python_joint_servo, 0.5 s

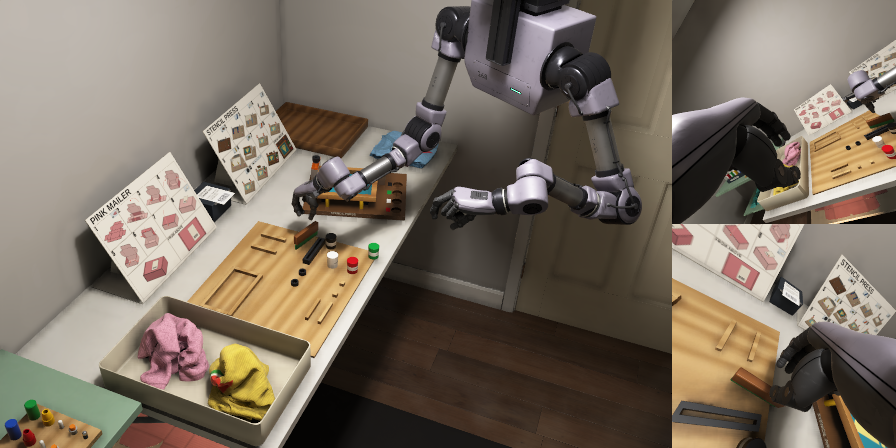R joints 10 2 68 -36 -71 84, 474 -383 121, 0 0 -100, 26 -96 0, 27, tips 15 26 124, 22 68 125, 5 68 125, -11 40 66, -27 37 60. L joints -9 30 136 64 -57 -25, 434 181 411, 35 -41 -84, -54 65 -54, 40, tips 15 -19 124, 23 -74 126, 5 -74 125, -11 -40 66, -27 -38 59. Torso joints 763. Base. Camera 1531 1180 1450, -49 -65 -59, -80 60 1
right.servo_j([0.174, 0.029, 1.191, -0.628, -1.242, 1.471])
right.gripper.move(0.027)
right.move_thumb(0.015, 0.026, 0.124)
right.move_index(0.022, 0.068, 0.125)
right.move_middle(0.005, 0.068, 0.125)
right.move_ring(-0.011, 0.040, 0.066)
right.move_little(-0.027, 0.037, 0.060)
left.servo_j([-0.149, 0.530, 2.381, 1.110, -0.991, -0.444])
left.gripper.move(0.040)
left.move_thumb(0.015, -0.019, 0.124)
left.move_index(0.023, -0.074, 0.126)
left.move_middle(0.005, -0.074, 0.125)
left.move_ring(-0.011, -0.040, 0.066)
left.move_little(-0.027, -0.038, 0.059)
torso.move(0.763)
base.move(0.000, 0.000, 0.000)

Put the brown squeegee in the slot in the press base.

right.servo_j([0.204, 0.026, 1.024, -0.664, -1.131, 1.562])
right.move_ring(-0.011, 0.040, 0.067)
left.move_thumb(0.015, -0.020, 0.124)
left.move_ring(-0.012, -0.040, 0.066)
